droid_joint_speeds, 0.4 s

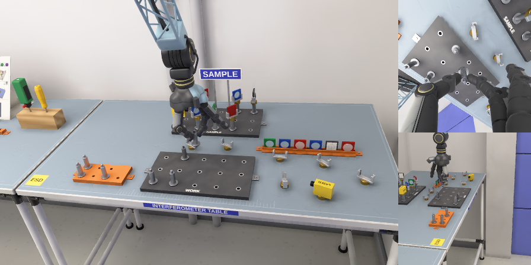R joints 37 73 10 77 -24 28 47, 717 -408 136, 3 -6 -100, 49 -87 7, 10, tips 0 -19 175, 30 99 175, 0 15 177, -30 101 174. Torso joints 922. Base. Camera -279 -472 737, 85 4 -52, -1 -100 -10

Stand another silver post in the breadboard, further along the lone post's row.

[0.23, 0.24, 0.14, -0.44, -0.09, 0.23, -0.22, 1.00, 0.000, 0.000, 0.000, 0.000, 0.000, 0.000, 0.000, 0.000, 0.000, 0.000, 0.000, 0.000, -0.001, 0.000, 0.000, 0.000]
